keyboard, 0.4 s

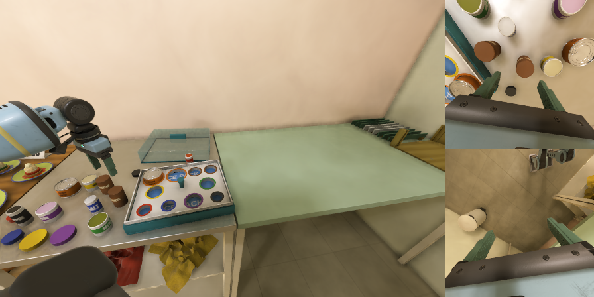R 422 113 -92, 0 100 0, -87 0 49, 110. L -411 353 429, 0 100 0, -91 0 42, 78. Base. Head 30 32. Camera 450, 0 53 85, 100 0 0

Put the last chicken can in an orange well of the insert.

L> a88 f12 s8
